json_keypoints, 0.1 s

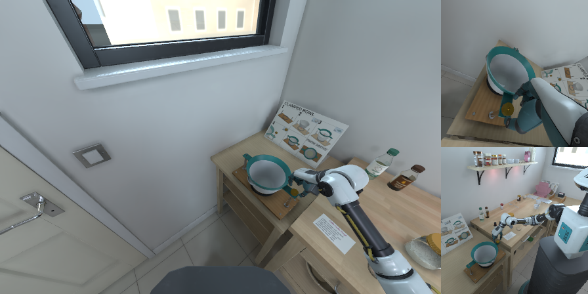R 433 -331 162, 0 0 -100, 92 39 0, 28, tips 15 17 124, 15 76 125, 6 44 74, -10 40 66, -21 39 60. Base. Head 0 41. Camera 76 -5 719, 75 0 -66, 0 -100 0
{"arm": {"points": [433.2, -330.5, 281.7, 411.1, -340.0, 161.7, 455.1, -321.1, 161.6], "thumb": [14.9, 17.2, 124.3], "index": [15.0, 76.3, 125.3], "middle": [6.3, 43.9, 74.0], "ring": [-9.8, 40.3, 66.1], "little": [-21.3, 39.0, 60.0]}, "base": [0.0, 0.0, 0.000], "head": [-0.001, 0.719]}

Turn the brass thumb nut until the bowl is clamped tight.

{"arm": {"points": [432.2, -330.7, 265.3, 410.1, -340.1, 145.4, 453.9, -321.4, 145.3], "thumb": [15.0, 17.0, 124.3], "index": [14.6, 75.6, 125.3], "middle": [6.3, 43.9, 74.1], "ring": [-10.2, 40.4, 65.7], "little": [-21.1, 39.1, 60.1]}, "base": [0.1, 0.0, 0.000]}
